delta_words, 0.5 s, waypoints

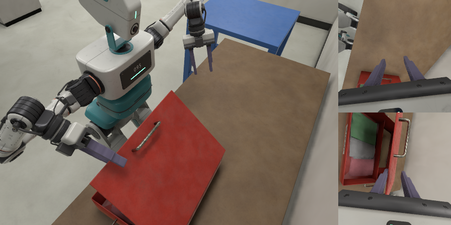R -143 586 314, 72 68 -12, 60 -71 -37, 42. L 158 672 827, 23 94 -26, 97 -22 4, 59. Base. Camera 904, 0 76 65, 100 -1 0

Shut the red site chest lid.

R left 32 down 51 away 18 tipaway 3 ccw 3 tipright 1 close 1 L right 0 B500500500
